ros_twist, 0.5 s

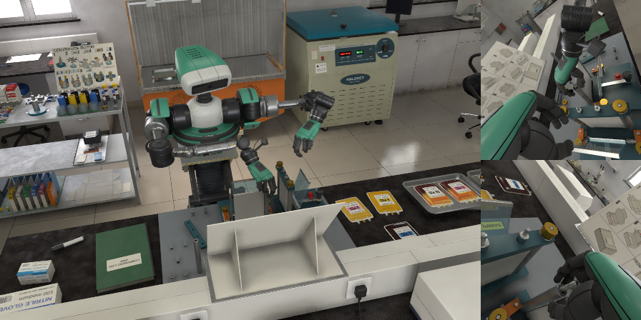R 481 174 180, 5 2 -100, 86 50 5, 28, tips 15 25 124, 24 68 125, 6 68 125, -10 40 66, -21 39 60. L 428 343 314, 0 0 -100, -50 86 0, 24, tips 15 -27 124, 23 -66 126, 7 -67 125, -10 -40 66, -22 -39 59. Base. Camera 1816 -171 1187, -84 15 -52, 21 98 -4

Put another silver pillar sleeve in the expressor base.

right_twist: {linear: {x: 0.023, y: -0.033, z: 0.099}, angular: {x: 0.00, y: 0.02, z: -0.06}}
right_gripper: {position: 0.035}
right_thumb: {thumb_x: 0.000, thumb_y: -0.006, thumb_z: 0.000}
right_index: {index_x: 0.000, index_y: 0.008, index_z: 0.000}
right_middle: {middle_x: 0.000, middle_y: 0.008, middle_z: 0.000}
right_ring: {ring_x: 0.000, ring_y: 0.000, ring_z: 0.000}
right_little: {little_x: 0.000, little_y: 0.000, little_z: 0.000}
left_twist: {linear: {x: 0.000, y: 0.000, z: 0.000}, angular: {x: 0.00, y: 0.00, z: 0.00}}
left_gripper: {position: 0.024}
left_thumb: {thumb_x: 0.000, thumb_y: 0.000, thumb_z: 0.000}
left_index: {index_x: 0.000, index_y: 0.000, index_z: 0.000}
left_middle: {middle_x: 0.000, middle_y: 0.000, middle_z: 0.000}
left_ring: {ring_x: 0.000, ring_y: 0.000, ring_z: 0.000}
left_little: {little_x: 0.000, little_y: 0.000, little_z: 0.000}
cmd_vel: {linear: {x: 0.000, y: 0.000}, angular: {z: 0.000}}
